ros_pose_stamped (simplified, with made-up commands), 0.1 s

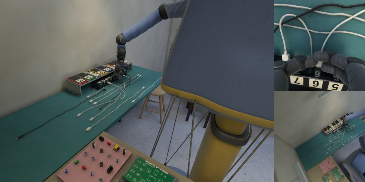R 736 -366 28, 15 -8 -99, 0 100 -8, 0, tips 0 -15 159, 15 -2 154, -15 15 162. Base. Camera -8 686 629, 40 -77 -49, -87 -49 5
pose: {position: {x: 0.7362, y: -0.3663, z: 0.0282}, orientation: {x: -0.005, y: 0.996, z: -0.042, w: 0.073}}
gripper: {position: 0.0000}
thumb: {thumb_x: 0.0000, thumb_y: -0.0149, thumb_z: 0.1594}
index: {index_x: 0.0152, index_y: -0.0021, index_z: 0.1543}
middle: {middle_x: -0.0152, middle_y: 0.0153, middle_z: 0.1621}
base: {forward: 0.0000, left: 0.0000, turn_left: 0.000}

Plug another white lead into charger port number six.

pose: {position: {x: 0.7368, y: -0.3680, z: 0.0285}, orientation: {x: -0.006, y: 0.996, z: -0.045, w: 0.071}}
thumb: {thumb_x: 0.0000, thumb_y: 0.0049, thumb_z: 0.1457}
index: {index_x: 0.0152, index_y: -0.0081, index_z: 0.1513}
middle: {middle_x: -0.0152, middle_y: -0.0077, middle_z: 0.1491}
base: {forward: 0.0002, left: 0.0002, turn_left: 0.002}
